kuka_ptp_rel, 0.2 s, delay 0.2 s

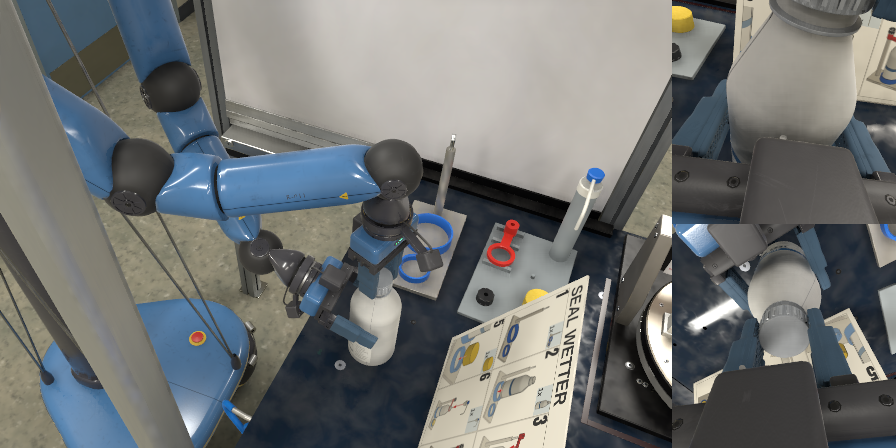R joints -19 38 62 0 -101 -138, 619 -25 198, 0 0 -100, 38 93 0, 40. L joints -34 15 51 -104 -30 114, 626 -25 95, 96 -7 -26, -7 -100 0, 83. Torso joints 818. Base. Camera 732 -558 915, -22 63 -74, 94 34 2

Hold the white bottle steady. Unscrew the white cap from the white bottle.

R: PTP_REL {A1 0.00, A2 0.30, A3 1.80, A4 -0.02, A5 -2.16, A6 -0.40}
R: GRIP(1.2)
L: PTP_REL {A1 0.02, A2 0.03, A3 -0.06, A4 -0.05, A5 0.01, A6 0.06}
L: GRIP(73.3)
